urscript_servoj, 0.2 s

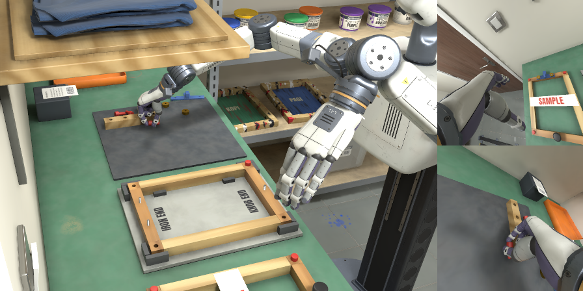R joints 51 84 -66 89 53 -53 60, 516 -611 23, -1 0 -100, 76 -65 0, 2, tips 16 34 124, 16 58 125, 7 44 72, -10 40 64, -21 39 57. L joints 110 41 -71 84 71 -102 50, 611 254 412, 0 0 -100, -97 -24 0, 96, tips 15 12 123, 21 -106 124, 4 -106 125, -13 -107 122, -28 -104 102. Torso joints 629. Base. Camera 1096 750 924, -44 -70 -56, -86 50 5
servoj([0.8904, 1.4592, -1.1452, 1.5542, 0.9320, -0.9256, 1.0535]) # right
rq_move(250) # right
set_thumb([0.016, 0.034, 0.124]) # right
set_index([0.016, 0.058, 0.125]) # right
set_middle([0.007, 0.044, 0.072]) # right
set_ring([-0.010, 0.040, 0.064]) # right
set_little([-0.021, 0.039, 0.057]) # right
servoj([1.9237, 0.7195, -1.2382, 1.4678, 1.2354, -1.7798, 0.8749]) # left
rq_move(0) # left
set_thumb([0.015, 0.012, 0.123]) # left
set_index([0.021, -0.106, 0.124]) # left
set_middle([0.004, -0.106, 0.125]) # left
set_ring([-0.013, -0.107, 0.122]) # left
set_little([-0.028, -0.104, 0.102]) # left
set_torso([0.629])
set_base([0.000, 0.000, 0.0000])

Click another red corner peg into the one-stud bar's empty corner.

rq_move(255) # right
set_thumb([0.015, 0.045, 0.122]) # right
set_index([0.017, 0.048, 0.123]) # right
set_middle([0.007, 0.044, 0.069]) # right
set_ring([-0.010, 0.040, 0.061]) # right
set_little([-0.020, 0.040, 0.055]) # right
set_base([0.000, 0.000, 0.0002])
